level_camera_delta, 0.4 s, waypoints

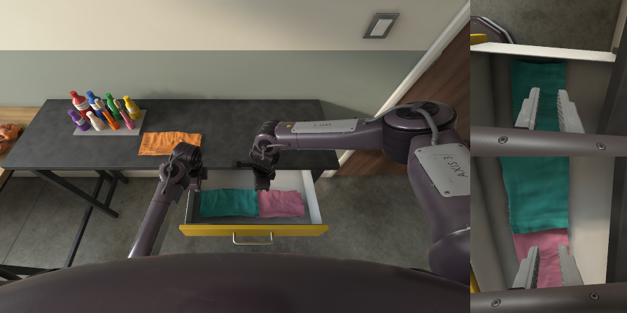R 87 712 322, 0 100 -1, 1 1 100, 23. L -139 712 323, 0 100 -1, 1 1 100, 22. Base. Head 0 57. Camera 1568, 0 84 54, 100 0 0

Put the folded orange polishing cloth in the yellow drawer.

R500450556507500500503 L500449555507500500506 E500500
